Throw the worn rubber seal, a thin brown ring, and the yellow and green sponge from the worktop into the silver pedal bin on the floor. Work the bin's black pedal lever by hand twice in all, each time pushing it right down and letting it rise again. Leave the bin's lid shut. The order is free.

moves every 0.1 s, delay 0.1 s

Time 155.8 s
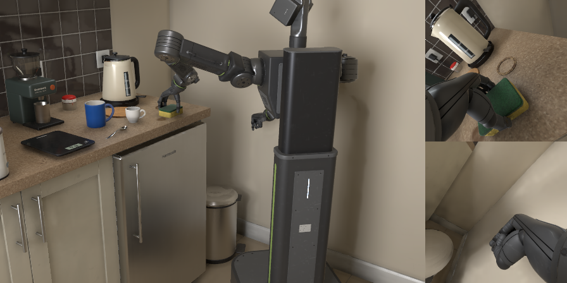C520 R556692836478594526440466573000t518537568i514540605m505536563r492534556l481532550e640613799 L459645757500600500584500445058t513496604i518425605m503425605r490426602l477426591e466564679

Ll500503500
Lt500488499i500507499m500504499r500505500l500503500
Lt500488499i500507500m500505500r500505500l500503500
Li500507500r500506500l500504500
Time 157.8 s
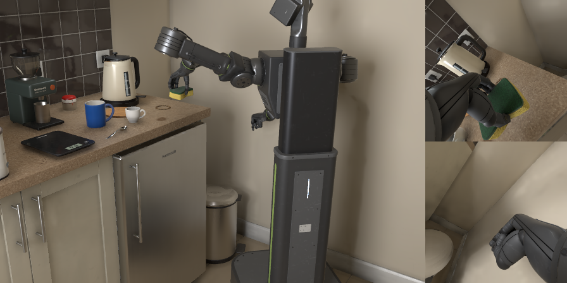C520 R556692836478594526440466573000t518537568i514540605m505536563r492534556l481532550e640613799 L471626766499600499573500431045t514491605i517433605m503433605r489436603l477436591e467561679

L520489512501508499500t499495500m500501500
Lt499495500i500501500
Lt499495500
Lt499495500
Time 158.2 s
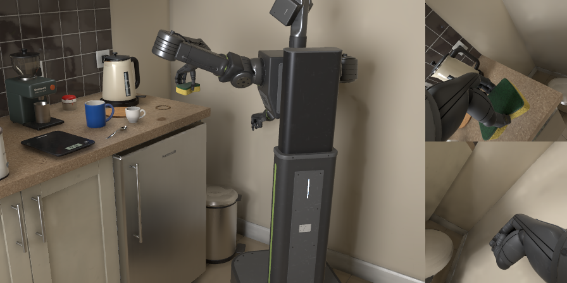C520 R556692836478594526440466573000t518537568i514540605m505536563r492534556l481532550e640613799 L477622771500600500567500425047t513492605i517432605m503433606r489436603l477436591e464564683

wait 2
Lt500489499i500505500m500502499
Lt500486498i500506499e495512502
Le493518502
L500498503500501500500t499492499i500503500
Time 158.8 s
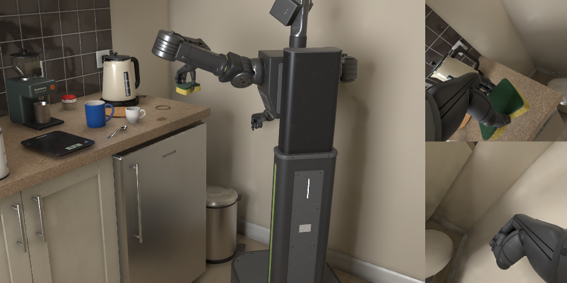C520 R556692836478594526440466573000t518537568i514540605m505536563r492534556l481532550e640613799 L477622771500600500566500425045t514491605i517433605m503433605r489436603l477436591e464565683

L496494512502505500500t499495500r500503499
L492489523504509499500t499496500i500502500
L488484534506513499500t499496500i500502500
L486479543508516498500m500501500l500501500
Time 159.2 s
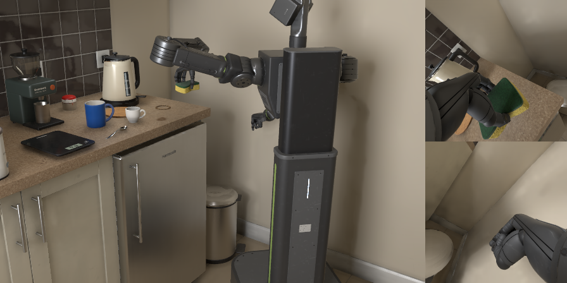C520 R556692836478594526440466573000t518537568i514540605m505536563r492534556l481532550e640613799 L475621774501600502563501422045t514491605i517433605m503433605r489436602l477436591e461570684

L486475551510518498500t499495500
L492471555511518498500t499495500
L503469556511515499500i500502500e485578563
L515470551509510500500e492570570
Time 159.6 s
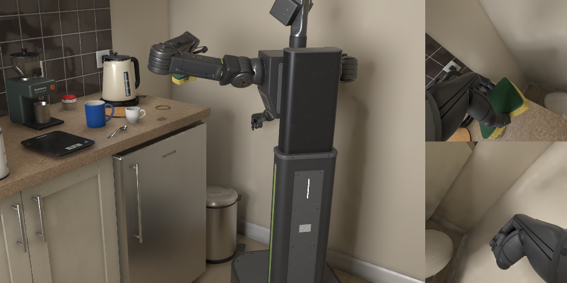C520 R556692836478594526440466573000t518537568i514540605m505536563r492534556l481532550e640613799 L471613790504599511547507412047t513492605i517433606m503433605r489437602l477436591e457581693

L527473540507505502500e499537563
R501499500 L536476530505501503500e502501549
L540478522504498504500e503480537
L540481515503496503500e503467528
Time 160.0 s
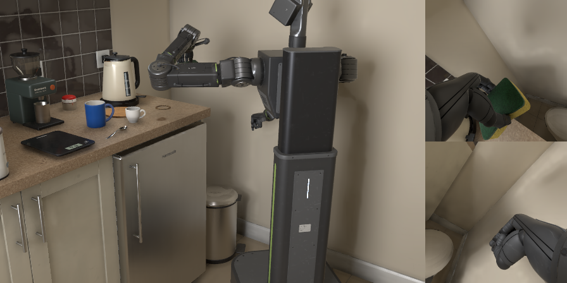C520 R556692836479594526440466573000t518537568i514540605m505536563r492534556l481532550e640613799 L477605806505598518539515409047t513493605i517432606m503433605r489437602l477436591e455597713

L538484511503494503500e506452520
L537485508502494503500e509445517
L543484507502492504500e517432520
L552482508501490505500e529421528
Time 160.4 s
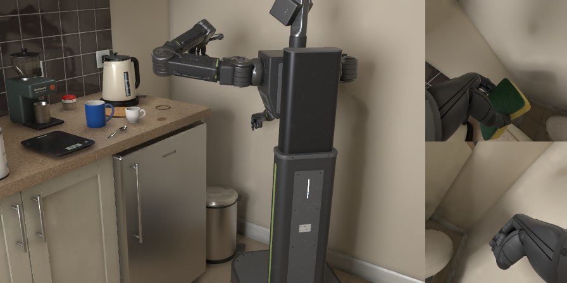C520 R556692836478594526440466573000t518537568i514540605m505536563r492534556l481532550e640613799 L490599811501598521543519412047t513493605i517432606m503433605r489437602l477436591e457583722

L560479509501488506500e544411533
L563478510501487506500e559410535
L565477510502486506500e572416533
L566478511502486506500e582426530
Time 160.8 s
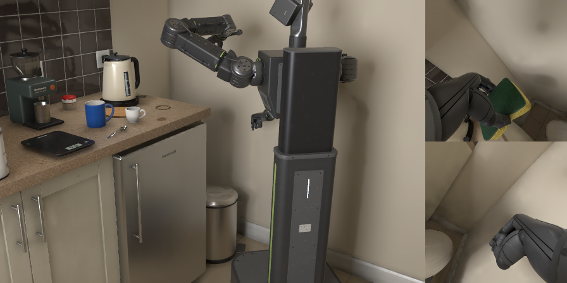C520 R556692836478594526440466573000t518537568i514540605m505536563r492534556l481532550e640613799 L508593815493597522552522418047t513493605i517432606m503433605r489436602l477436591e469556732

L564479510502487506500e587439525
L561480510502489505500e586452519
L554483509502490504500e578465513
L546485507502492503500e568476509
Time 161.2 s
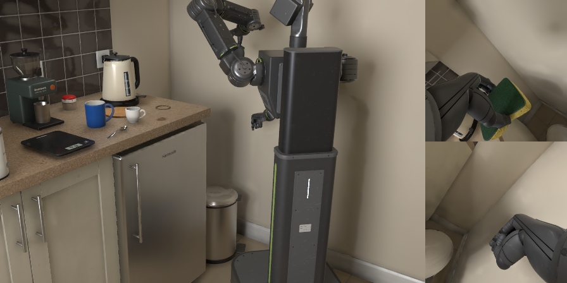C520 R556692836478594526440466573000t518537568i514540605m505536563r492534556l481532550e639613799 L529587819483596522563528427047t513493605i517432606m503433605r489436602l477436591e496534741

L533490505501495503500e549486506
L518494502
hold
L501499499
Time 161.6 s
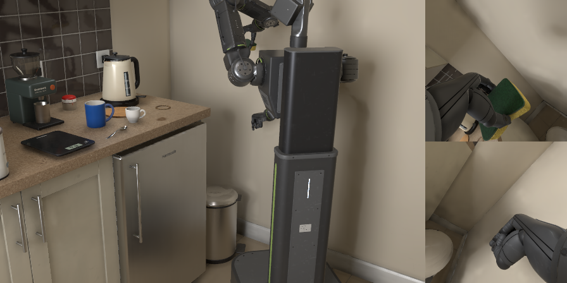C520 R557692836478594526440466573000t518537568i514540605m505536563r492534556l481532550e639613799 L542583821478595521567531433047t513493605i517432606m503433605r489436602l477436591e515527743

L500500498501500499500
hold
hold
L500499499500500500500
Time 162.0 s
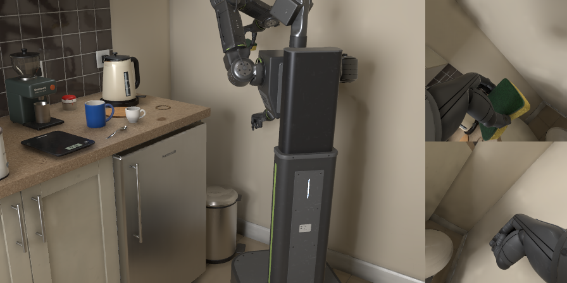C520 R556692836478594526440466573000t518537568i514540605m505536563r492534556l481532550e639613799 L542583821478595522567531433047t513493605i517432606m503433605r489436602l477436591e515527743

hold
R500502499 L499502499
R500506499e498506500 L500506499e501508502
R500512499e499511501 L500512499e501514501
R500517499e499517501 L500517499e501520501
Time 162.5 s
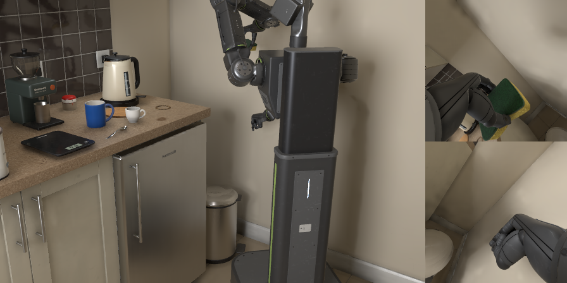C520 R556693836478594526440466573000t518537568i514540605m505536563r492534556l481532550e639614799 L542583821478595522567531433047t513493605i517432606m503433605r489436602l477436591e515527743

R500522499e500523500 L500522499e501524501
R500527499e499528499 L500527499e500527502
R501532499e499532499 L500532499e501529504
R500531499e499532499 L500531499e500529504
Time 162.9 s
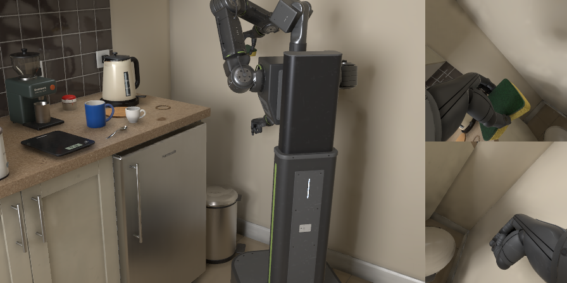C520 R556700836478594526440466573000t518537568i514540605m505536563r492534556l481532550e639621799 L542591821478595522567531433047t513493605i517432606m503433605r489436602l477436591e515535743

R500529499e499530499 L500529498e500528503
R500526500e499528500 L500526498e500527502
R500526500e499527500 L500526498e501527502
R500525500e500526500 L500525499e501527502
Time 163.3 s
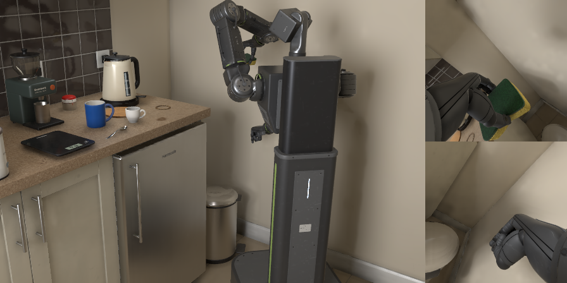C520 R556710836478594526440466573000t518537568i514540605m505536563r492534556l481532550e639631799 L542601821478595522567531433047t513493605i517432606m503433605r489436602l477436591e515544744

R500526499e500527500 L501526499e501527502
R500525499e500526500 L501525499e501527502
R501524499e500526500 L500525499e500527501
R501525499e500526500 L500525499e500527502
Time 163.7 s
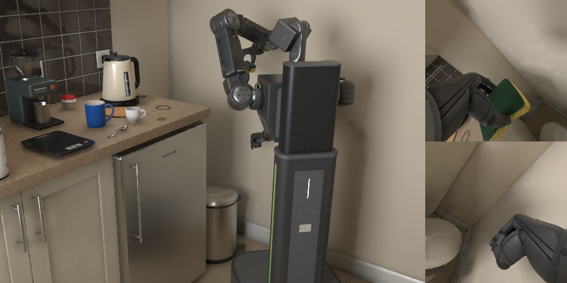C520 R556719836478594526440466573000t518537568i514540605m505536563r492534556l481532550e639640799 L542610821478595522567531433047t513493605i517432606m503433605r489436602l477436591e515552744

R500525499e499526500 L500525499e500527502
R500525499e499526500 L500525499e500527502
R500525499e499526500 L500525499e501527501
R500526500e500527500 L500526499e501527501
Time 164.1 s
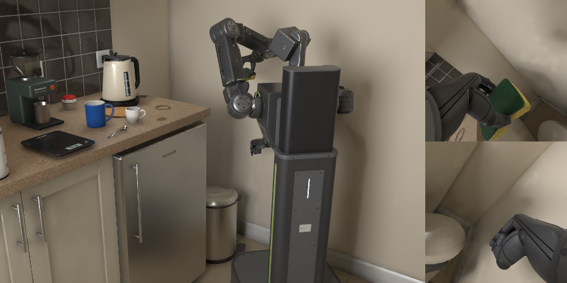C520 R556728836478594526440466573000t518537568i514540605m505536563r492534556l481532550e639648799 L542618821478595522567531433047t513493605i517432606m503433605r489436602l477436591e515561744

R500525500e500527500 L500525499e501527501
R500526500e500527500 L500526499e500528502
R500526499e500527500 L500526499e500528502
R500526499e499527500 L500526498e500528502
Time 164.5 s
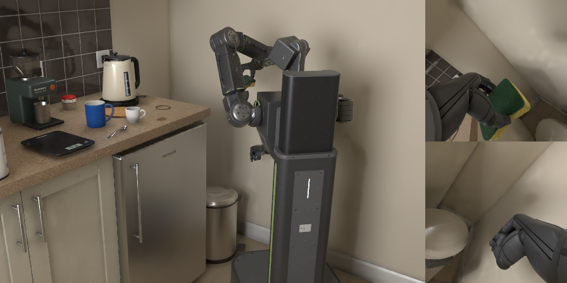C520 R556736836478594526440466573000t518537568i514540605m505536563r492534556l481532550e639657799 L542627821478595522567531433047t513493605i517432606m503433605r489436602l477436591e515570744

R500526499e499527500 L500526498e500527501
R500525499e500526500 L500525499e500527501
R500525499e500526500 L500525499e501527501
R500526500e500527500 L500526499e501528502
